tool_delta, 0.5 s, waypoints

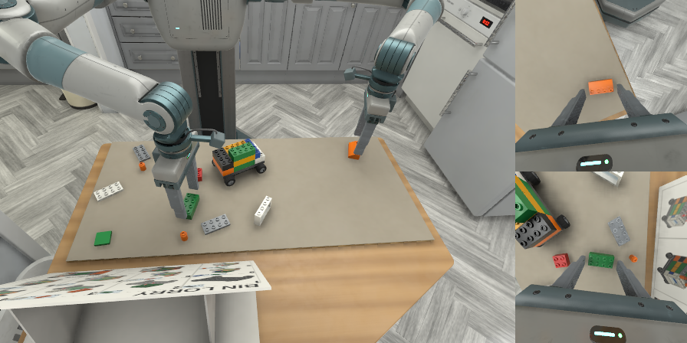R -142 545 398, 0 100 0, -18 0 -98, 76. L 328 539 623, 0 100 0, 24 0 97, 76. Base. Camera 594, 4 74 67, 100 -5 0

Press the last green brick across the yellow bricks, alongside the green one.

R500500519500500500448 L500500500 B500500500
